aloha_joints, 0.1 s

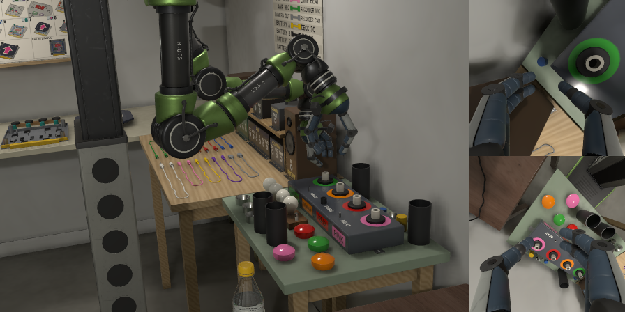R joints -8 -11 132 -31 -93 -136, 408 -232 298, 0 0 -100, -70 71 0, 40, tips 0 -29 146, 12 28 147, -12 28 147. L joints 4 15 71 17 -97 29, 588 231 112, 39 8 -92, -74 -56 -37, 36, tips 0 27 145, 12 -26 147, -12 -26 147. Torso joints 816. Base. Camera -149 -1471 713, 24 92 -30, 96 -27 -6
[0.066, 0.262, 1.236, 0.291, -1.698, 0.502, 0.29, 0.000, 0.027, 0.145, 0.012, -0.026, 0.147, -0.012, -0.026, 0.147, -0.139, -0.199, 2.295, -0.542, -1.617, -2.374, 0.32, 0.000, -0.029, 0.146, 0.012, 0.028, 0.147, -0.012, 0.028, 0.147, 0.816, 0.000, 0.000, 0.000]

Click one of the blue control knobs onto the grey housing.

[0.061, 0.267, 1.202, 0.430, -1.478, 0.965, 0.29, 0.000, 0.027, 0.145, 0.012, -0.026, 0.147, -0.012, -0.026, 0.147, -0.139, -0.199, 2.295, -0.542, -1.617, -2.374, 0.32, 0.000, -0.029, 0.146, 0.012, 0.028, 0.147, -0.012, 0.028, 0.147, 0.816, 0.000, 0.000, 0.000]
